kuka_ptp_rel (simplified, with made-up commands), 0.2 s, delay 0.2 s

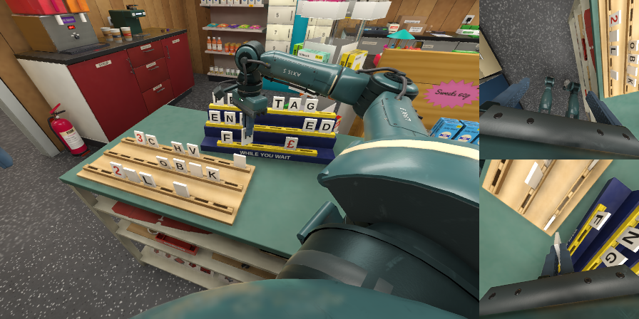R joints 88 73 -80 96 -89 99 -56, 442 -419 149, 0 0 -100, 98 -18 0, 6. L joints 125 28 -100 89 -60 97 -120, 448 106 307, 0 0 -100, 0 -100 0, 110. Torso joints 336. Base. Head -43 41. Camera 91 -57 471, 55 -51 -66, -68 -73 0

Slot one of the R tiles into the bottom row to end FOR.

R: PTP_REL {A1 -0.36, A2 -0.07, A3 0.59, A4 -4.66, A5 -0.35, A6 0.17, A7 8.75}
R: GRIP(0.0)
L: PTP_REL {A1 0.06, A2 -0.07, A3 0.03, A4 -0.17, A5 0.06, A6 0.12, A7 -0.06}
SET_torso({t1 -1.0})
